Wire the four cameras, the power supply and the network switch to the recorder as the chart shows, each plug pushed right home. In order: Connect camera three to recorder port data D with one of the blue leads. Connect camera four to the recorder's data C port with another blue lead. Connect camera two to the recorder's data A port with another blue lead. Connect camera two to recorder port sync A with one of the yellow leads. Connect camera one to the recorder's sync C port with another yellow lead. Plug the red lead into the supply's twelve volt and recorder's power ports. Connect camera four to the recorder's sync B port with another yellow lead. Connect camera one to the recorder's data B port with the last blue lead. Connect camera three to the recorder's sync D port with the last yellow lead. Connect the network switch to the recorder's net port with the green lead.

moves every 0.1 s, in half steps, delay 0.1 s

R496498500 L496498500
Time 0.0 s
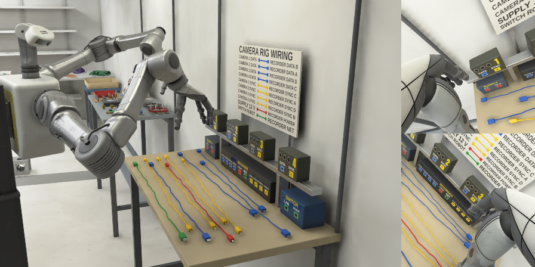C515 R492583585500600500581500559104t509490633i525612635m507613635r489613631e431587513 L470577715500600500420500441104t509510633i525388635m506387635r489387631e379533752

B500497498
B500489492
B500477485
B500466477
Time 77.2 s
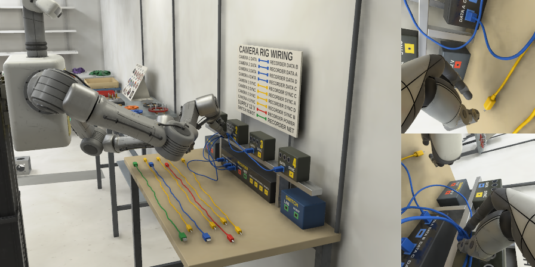C515 R525621683559577525467494594003t516536635i518563636m507549568r489547560e478593566 L479650714482577562404500472009t516468634i517431635m507453581r489457571e381630691

R513502501t505541480i507462479
Rt505540481
Rt505541481 L500500500
Rt505540481
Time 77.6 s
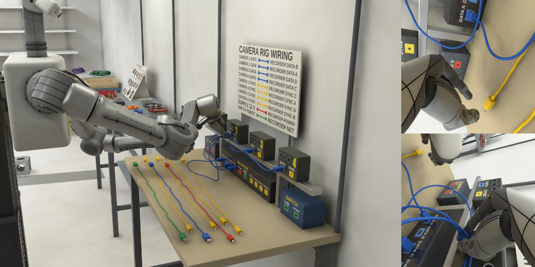C515 R525621683559577525467494594003t516536635i518563636m507549568r489547560e478592566 L479650714482577562404500472009t516468634i517431635m507453581r489457571e381630691

Rt505541480
R511502500t505541481
R509502499t505541481
R505502498t505540481
R501500496t505541480
R497500497t505541481
R495498496t505540481
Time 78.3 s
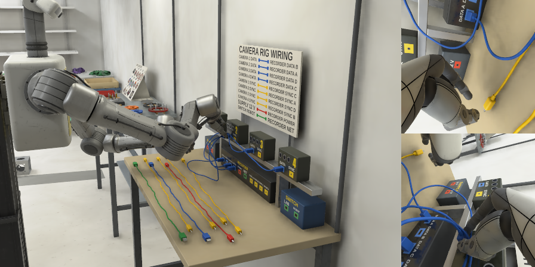C515 R525621683559577525467495594003t516536635i518563636m507549568r489547560e478593566 L479650715482577562404500472009t516468634i517431635m507453581r489457571e381630691

R493498495t505541481
Rt505539482i507463481
Rt504532487i506469486
Rt504536484i506466483
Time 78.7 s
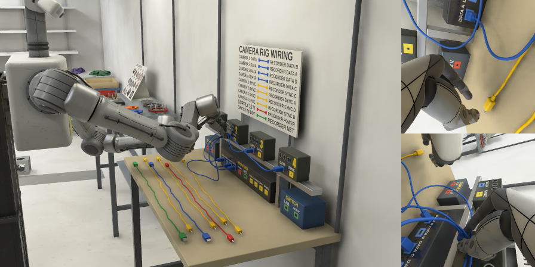C515 R525621683559577525467495594004t516536635i517563636m507549568r489547560e478593565 L479650715482577562404500472009t516468634i517431635m507453581r489457571e380630691

Rt505539482i508462480
Rt505541480i508461478
R497498497t506541480
R503498499t505541480
R504500500t505538482i507464481
R504500500t502523491i503479490m499499505r501498504
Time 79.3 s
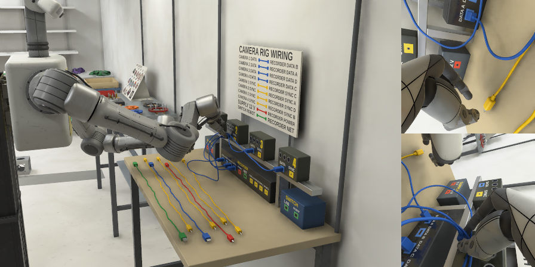C515 R525621683559577525467495594004t516536635i517563636m507549568r489547560e478593565 L479650715482577562404500472009t516468634i517431635m507453581r489457571e380630691

Rt500503498i500499498m499497507r501497508
Rt499494499i499508499m499499510r500497510
Ri499508500m500500507
Rt499494500i499508500m500501505
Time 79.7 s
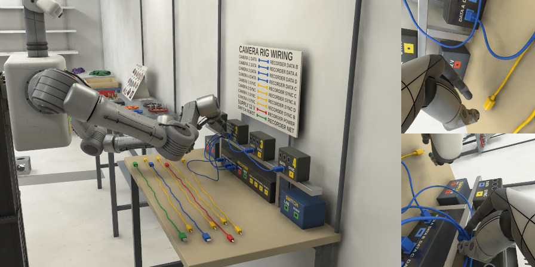C515 R525621683559577525467495594008t516533634i517567635m507547577r489543569e478593566 L479650715482577562404500472009t516468634i517431635m507453581r489457571e380630691

Rt500497500i500503500r500500501
Rt500499500
R494494493500502500500t500502500
R484492492498506499500t501512498i501491498m500500498r500500499
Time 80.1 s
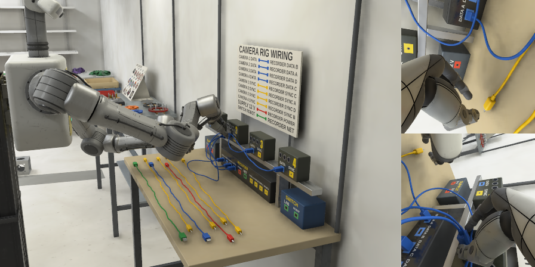C515 R526621684559577525467495594014t515529634i516572635m507547580r489543571e478593566 L479650715482577562404500472009t516468634i517431635m507453581r489457571e380630691

R468486488498512499500t502522494i503481494m500500496r500500497
R446480484496520499500t503528489i504474490
R431474473496526499500t503528488i504474489m500500497r500500497
R427472461496532499500t500516493i502486494m500500497r500500497
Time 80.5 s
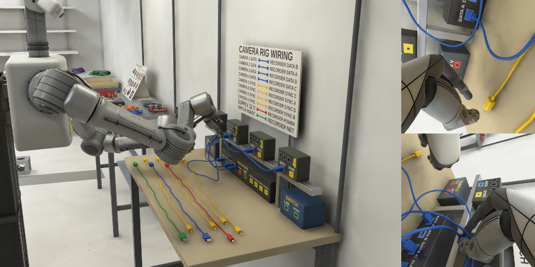C515 R518618680562577517477497597000t518546630i519557631m507547576r489543568e475598565 L479650715482577562404500472009t516468634i517431635m507453581r489457571e380630691

R439480446496536499500t497483505i497512505m500499504r500500503e489524489
R463490430497534497500t496480506i497513505m500500505
R490500415499532497500t496480505i498511504m500500502
R510510401501530498500t499495501i499504501m500500502
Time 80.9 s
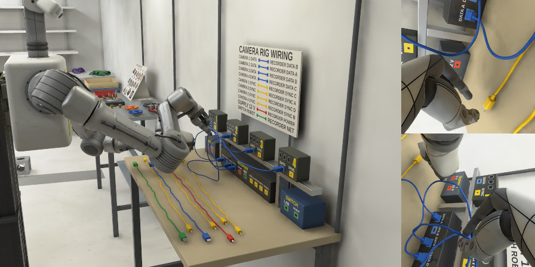C515 R508615670565576503498498600004t516535634i517565635m507547579r489543570e473603561 L479650715482577562404500472009t516468634i517431635m507453581r489457571e380631691

R520514394503530499500t500503499m500500501
R523514391503530499500t501505499
R523514397501528498500
R514510435501518498500
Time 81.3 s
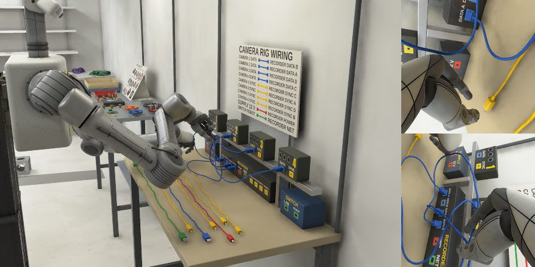C515 R512618646564576490521495598010t515531635i516569636m507547580r489543571e470612545 L479650715482577562404500472009t516468634i517431635m507453581r489457571e380630691

hold
hold
hold
R499498497500500500500
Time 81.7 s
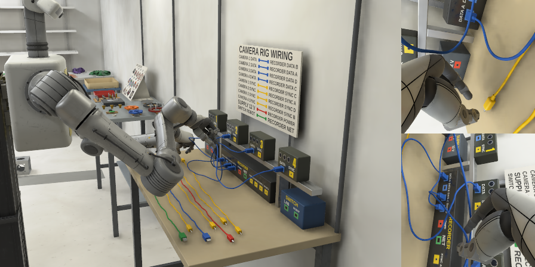C515 R514619641564576487526495596009t515532634i516569636m507547580r489543571e470613543 L479650715482577562404500472009t516468634i517431635m507453581r489457571e381630691

hold
hold
hold
R498498499
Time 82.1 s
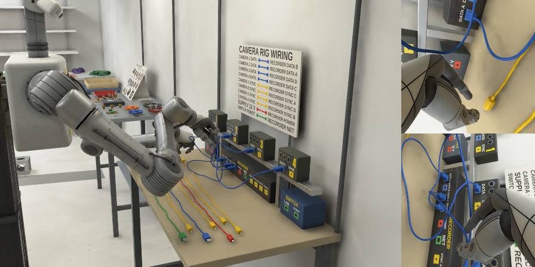C515 R514619641564576487526495596009t515532634i516569636m507547580r489543571e470613543 L479650715482577562404500472009t516468634i517431635m507453581r489457571e381630691

hold
R494496498
R491492495500502500500
R486484492497504501500
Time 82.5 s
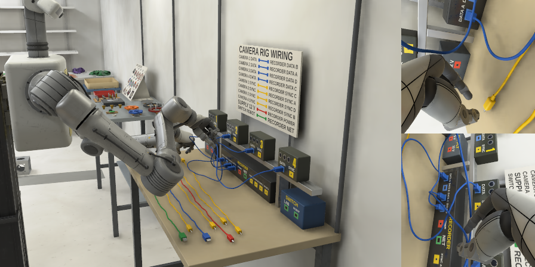C515 R513618641564576486527495596009t515532634i516569636m507547580r489543571e470613543 L479650715482577562404500472009t516468634i517431635m507453581r489457571e381630691

R479476492497506503500
R476472491497508503500
R473470487495508502500
R476472480495510502500
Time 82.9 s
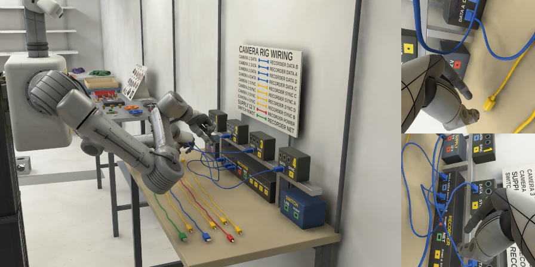C515 R509614639562576482531497595009t515532634i516569636m507547580r489543571e470612545 L479650715482577562404500472009t516468634i517431635m507453581r489457571e381630691

R483478468497516501500
R490486453497520501500
R496492438497524501500
R499496431498528499500
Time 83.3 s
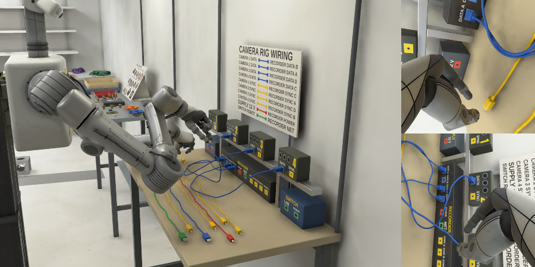C515 R506610629558577472543500590009t515532634i516569636m507547580r489543571e469613546 L479650715482577562404500472009t516468634i517431635m507453581r489457571e381630691

R501498430500528500500
R502498441500522500500
R501498460498516499500
R500498477498510499500
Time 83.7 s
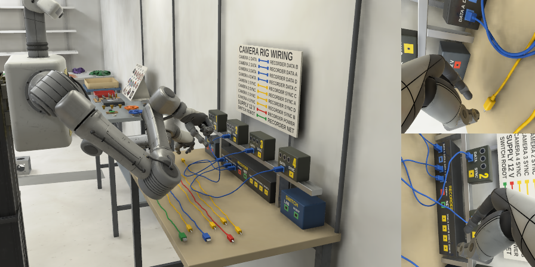C515 R506610618554577465556499583009t515532634i516569636m507547580r489543571e468615542 L479650715482577562404500472009t516468634i517431635m507453581r489457571e381630691

hold
hold
R499500497
R501504487500504500500
R506508474500506500500
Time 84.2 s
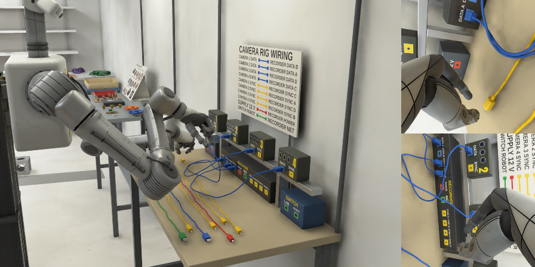C515 R506610616553576463558500581009t515532634i516569636m507547580r489543571e467615541 L479650715482577562404500472009t516468634i517431635m507453581r489457571e381630691

R514518454501510498500e496506460
R521526435504516495500
R525534419504520495500
R529538408504522495500
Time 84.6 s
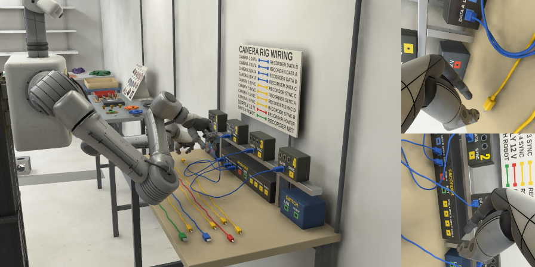C515 R509614608551576460564498576009t515532634i516569636m507547580r489543571e466617534 L479650715482577562404500472009t516468634i517431635m507453581r489457571e381631691

R529542404504524495500
R529542402503524493500e470512422
R531542403503524493500e469508424
R530542405504524495500e467506429
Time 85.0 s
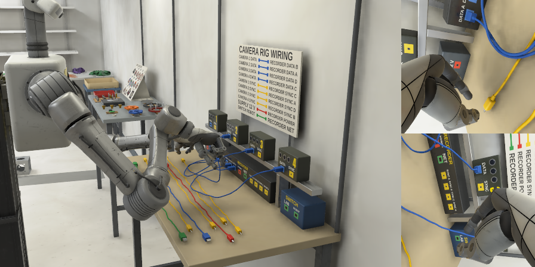C515 R516623585546576453577493563009t515532634i516569636m507547580r489543571e458622513 L479650715482577562404500472009t516468634i517431635m507453581r489457571e381631691

R530542405504524495500e465504435
R530542405502524494500e466504439
R530542406502524494500e467502447
R528542410501524496500e471502454
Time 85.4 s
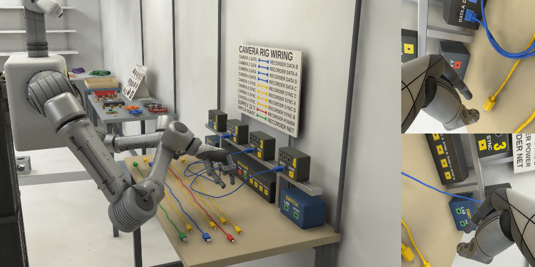C515 R523633565539576448587489548009t515532634i516569636m507547580r489543571e450622500 L479650714482577562404500472009t516468634i517431635m507453581r489457571e381630691

R524546426500524500500e480502473
R520552443498524506500
R513550466496520511500
R508544486494518515500
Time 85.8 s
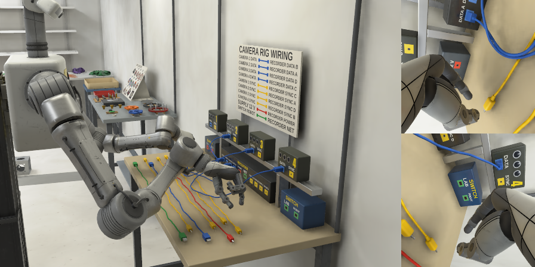C515 R528643550528576442594491532009t515532634i516569636m507547580r489543571e447623498 L479650714482577562404500472009t516468634i517431635m507453581r489457571e381630691

R503532497495512513500
R500520500496508509500
R497508501
hold
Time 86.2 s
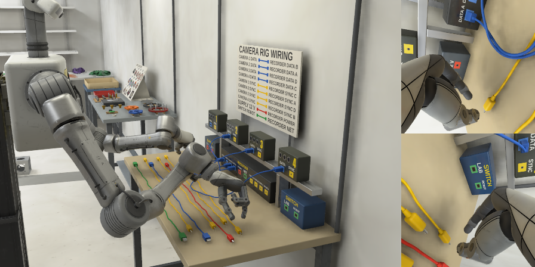C515 R528650549516576438597500525009t515532634i516569636m507547580r489543571e448625502 L479650714482577562404500472009t516468634i517431635m507453581r489457571e381630691

hold
hold
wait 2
R497500501
hold
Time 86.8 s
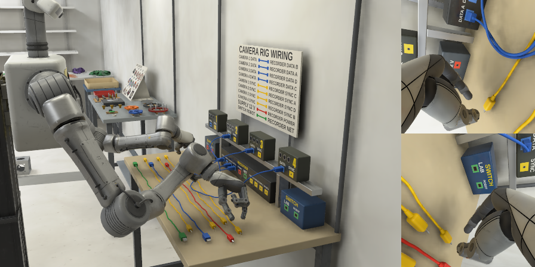C515 R528650549516576438597500525009t515532634i516569636m507547580r489543571e448625502 L479650714482577562404500472009t516468634i517431635m507453581r489457571e381630691

R497498501
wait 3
R498508499502498501500 L497508501
R499518497501496503500 L497518501
R499528497499494502500 L497526501
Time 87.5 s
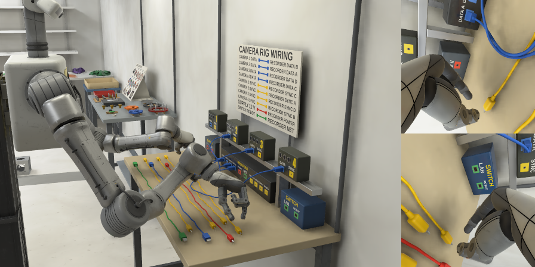C515 R528651549516577438597500526009t515532634i516569636m507547580r489543571e448625502 L479652715482577562404500472009t516468634i517431635m507453581r489457571e380631691

R499530497500494500500 L497530501
R499528497 L497528501
R499524497 L497522501
R497518501 L497516501
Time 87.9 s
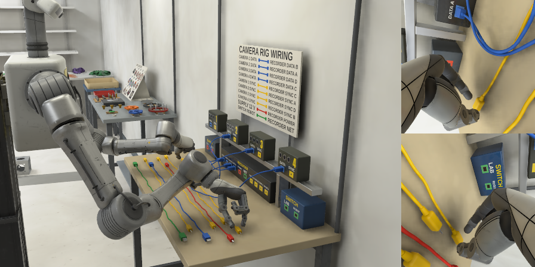C515 R529658549518577438596501529009t515532634i516569636m507547580r489543571e446626501 L479657715482576562404500471009t516468634i517431635m507453581r489457571e379632690

R497510501 L498510499
L498504499
hold
R498498499
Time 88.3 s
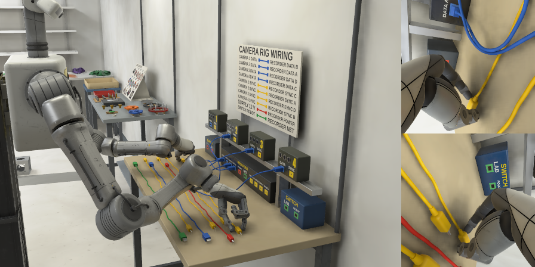C515 R529660549518577438596500529009t515532634i516569636m507547580r489543571e445626501 L479660715482576562404500472009t516468634i517431635m507453581r489457571e378632690

Rt501504500i501495500 Lt501496500i500503500
Rt501505500i501494500 Lt501495500i500505500
Rt501505500i501493500 Lt501495500
Rt501505500i501493500 Lt501495500i501505500
Rt500506498i501492497 Lt500499500i500501500
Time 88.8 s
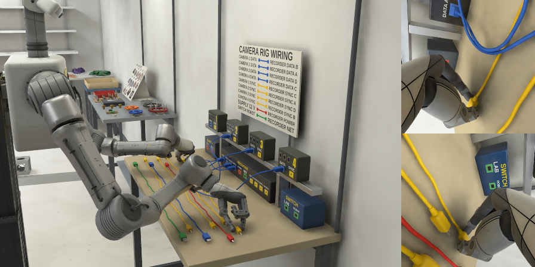C515 R529660549518577439596500529003t516536635i517565636m507547580r489543571e445626501 L479660715482577562404500472003t516464634i517435636m507453580r489457571e378632690

Rt502520492i504479491m500500497r500500498 Lt501486495i502514495m500500498r500500498
Rt504532485i506468483r500500497 Lt503473488i505527487m500500496r500500497
Rt503525490i504476489m500500496r500500497 Lt503469486i506530485r500500497
Rt502523491m500500497r500500497 Lt502477491i504523490m500500497r500500497
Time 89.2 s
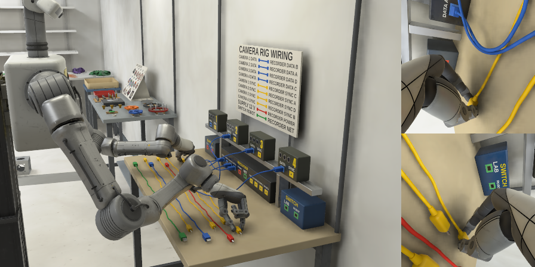C515 R529660549518577439596500529000t517538634i518562636m507547578r489543569e445626501 L479660715482577562404500472000t517462634i517437635m507453579r489457570e378632690

Rt503527489i505473487m500500497r500500497 Lt501485495i502515494m500500497r500500497
Rt503530486i505469484m500500497r500500497 Lt502483494i501517493m500500497r500500497
Rt502523491i504476490m500500497r500501497 Lt502479492i499521491m500500497r500500497
Rt501518494i503482493m500500497r500501497 Lt502480493i502520492m500500497r500499497
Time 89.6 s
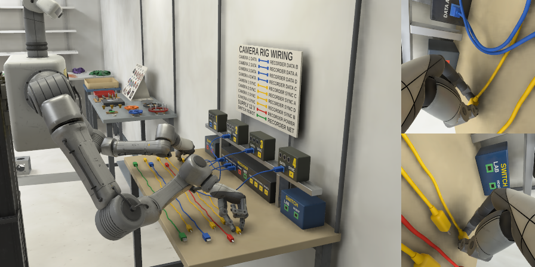C515 R528660549518577439596500529000t517538634i517562635m507547574r489543565e445626501 L479659715482576562404500472000t517461634i518437635m507453574r489457566e378632690

Rt502522492i503478491m500500497r500501497 Lt502483493i501517493m500500497r500499497
R498498499t503527489i504472487m500500497r500501497 L498500499t503477491i503523490m500500497r500499497
R496490499t502520492i504480491m500500497 L494490498t502485494i503515494m500500497
R491478496t502516494i503483493m500501497r500501498 L491480496t502485494m500500497r500499498
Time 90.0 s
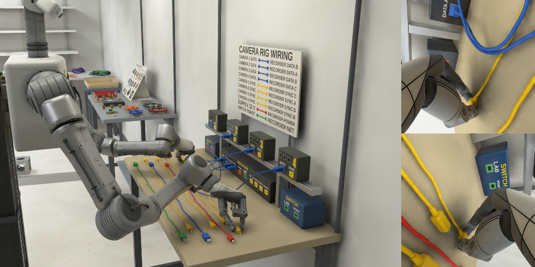C515 R529660549518577439596500529001t516538634i517562636m507547570r489545562e445626501 L479660715482577562404500472000t517462634i517437635m507452571r489455562e378632690

R485462494t502516494r500502499e507490488 L485464494t502485494m500499498r500498499
R478450491t502517494 L477450493t502484495
R466444489t502519494i503482493 L464444488
R451446483t502523492i504478491 L453446484t503480493i503519492
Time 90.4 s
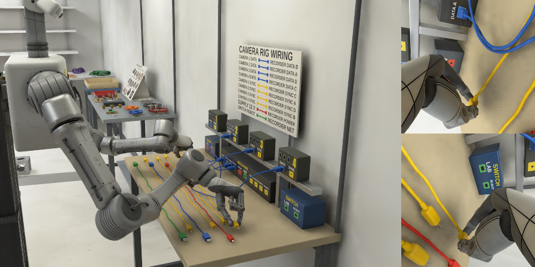C515 R525652548518577439596500529001t516537634i517562635m507548568r489547560e445625497 L475652714482577562404501472001t517462634i518437635m507452568r489453560e376632691

R438450476t503526490i505475489 L440450479t503477491i503522491e471502508
R431456473t504529487i506471486 L430456475t504473489i504526488
R428460474t504532485i507468483 L427462474t504470487i505529486
R432464476t504535483i507465481 L431466478t505467484i507532483
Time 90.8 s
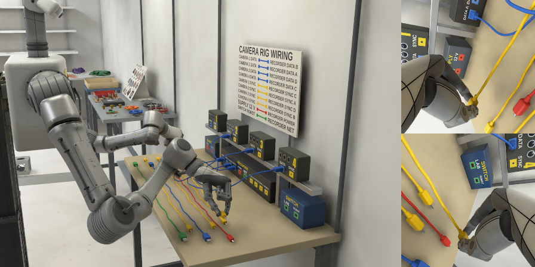C515 R512642543519577439596500529001t517538634i517562635m507548567r489547560e439625491 L463642709483577562404501472001t517461634i517437635m507451568r489453560e368634691

R448474480t504535483e485498479 L449474482t505466483i507533482
R466484487t504534483 L466482489t505466483
R483492494t504534483i507465480 L482492495t505467484
Rt503531486i506467483 Lt504470486i506531484
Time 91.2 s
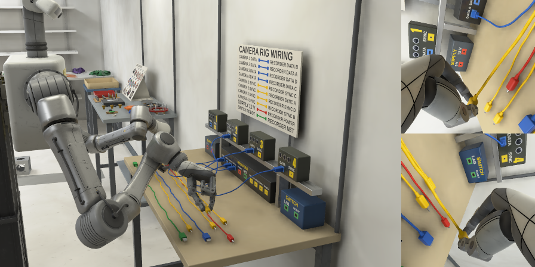C515 R503637540519577439596500529000t517539634i518562636m507548567r489547560e436625488 L453637705483577562404501472000t517460633i517437635m507451568r489453560e363635691

Rt502524490i504474488m500501499 Lt503477491i504524490m500499499r500500499
Rt502516495i503482493r500500499 Lt502485495i503516494r500499499
Rt501515495i502483493 L496498499t502486495m500500499
Rt501515495r500499500
